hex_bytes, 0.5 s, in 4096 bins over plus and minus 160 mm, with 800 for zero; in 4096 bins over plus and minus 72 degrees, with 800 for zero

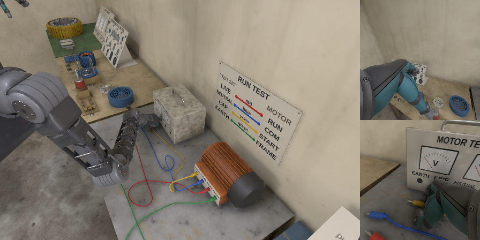R -170 843 950, -18 90 41, 90 -2 44, 11, tips 17 28 106, 18 64 107, 6 44 74, -10 40 66. L -752 279 1120, 51 86 7, -24 22 -95, 96, tips 15 12 123, 21 -106 124, 4 -106 125, -13 -107 122. Base. Camera 840, 0 65 76, 100 0 0

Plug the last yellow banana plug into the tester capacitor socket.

7FE8098098067FC7F5FFF8118A57C88227597C58017FD7CA8008017CB800800800800800800000800800800800800800800800800800800800800800800
